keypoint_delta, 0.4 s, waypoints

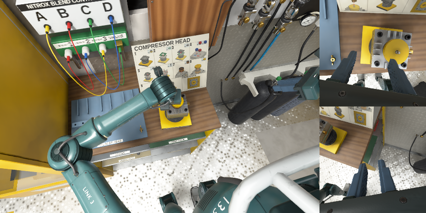R 419 501 315, -39 82 42, 73 0 68, 20. L 23 606 305, 6 95 29, 100 -6 -1, 57. Base. Camera 807, 0 91 42, 100 0 0

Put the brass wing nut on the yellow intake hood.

R500500500 L429563486481510475501508430 B500500500
